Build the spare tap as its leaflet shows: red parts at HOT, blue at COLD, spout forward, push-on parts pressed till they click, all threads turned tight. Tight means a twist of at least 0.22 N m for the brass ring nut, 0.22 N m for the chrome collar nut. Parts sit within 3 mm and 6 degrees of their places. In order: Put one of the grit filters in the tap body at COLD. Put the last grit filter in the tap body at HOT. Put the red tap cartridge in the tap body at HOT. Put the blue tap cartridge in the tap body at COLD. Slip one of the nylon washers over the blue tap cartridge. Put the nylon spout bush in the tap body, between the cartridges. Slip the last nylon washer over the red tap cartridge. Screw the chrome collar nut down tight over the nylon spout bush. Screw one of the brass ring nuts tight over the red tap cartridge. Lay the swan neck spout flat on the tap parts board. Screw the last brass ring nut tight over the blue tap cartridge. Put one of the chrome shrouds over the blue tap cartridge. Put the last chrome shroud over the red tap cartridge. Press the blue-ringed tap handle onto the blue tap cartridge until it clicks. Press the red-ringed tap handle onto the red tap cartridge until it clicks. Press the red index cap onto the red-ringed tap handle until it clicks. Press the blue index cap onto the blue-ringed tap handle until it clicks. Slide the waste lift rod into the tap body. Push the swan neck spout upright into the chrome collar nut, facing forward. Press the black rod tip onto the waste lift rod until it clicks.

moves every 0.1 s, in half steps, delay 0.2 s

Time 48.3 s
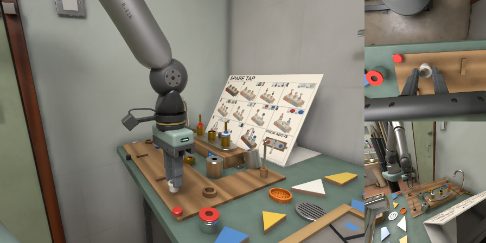C513 R493561357500600500450500587025e445428337

hold
hold
R505480512
R512460528
R524456554502500497500
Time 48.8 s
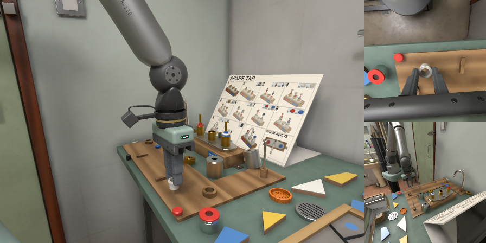C513 R493558358500600500450500587025e443427336

R538460578e486510524
R542466591502500497500
R542472594503500495500
R542478594504500493500
R543482597504500493500
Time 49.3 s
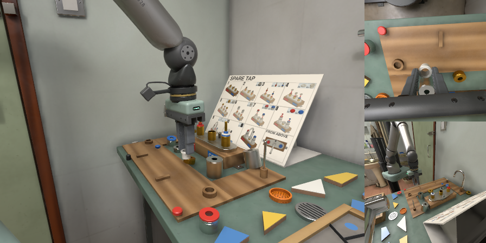C513 R503547378503600501450500587025e441430343

R545484598503500495500
R546486596505500496500
R544492595505500496500
R544494595503500495500e521556552
R542500591503500495500e522560550
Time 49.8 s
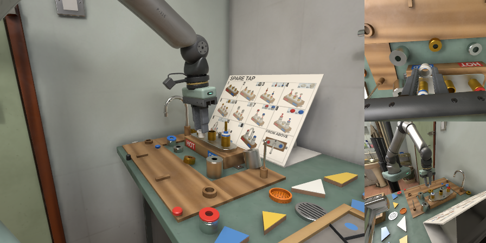C513 R514543403507600504451500587025e445439353

R536506581
R526512555504500498500
R514514531
R506508513
hold
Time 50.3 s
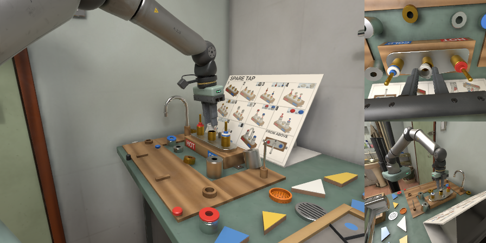C513 R523545423510599506451500587025e452454365

hold
hold
R500504500
R500508500
hold
R500504500
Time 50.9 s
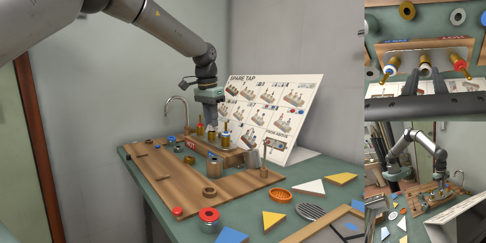C513 R524546424511599506451500587025e453456366

R498502499
R498502499
R500504500496500507500
R502508501492500514500
R503512502492500514500
